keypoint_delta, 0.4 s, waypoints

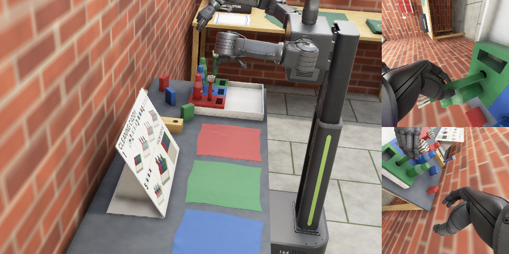R 88 724 2298, -38 91 19, -46 0 -89, 50, tips 12 8 104, 20 70 106, 6 71 105, -8 34 55, -18 32 50. L 162 840 2100, -78 62 11, -17 -4 -99, 14, tips 15 -25 106, 19 -53 106, 3 -52 105, -10 -72 102, -23 -74 91. Base. Camera 996, 2 50 87, 100 -4 0

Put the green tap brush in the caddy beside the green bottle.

R500500500502500504498500496t500499500i500500500m500501501r500500500l500500500 L501512500502502514497500486t500489497i499506499m501505499r500500500l500500501 B500500500
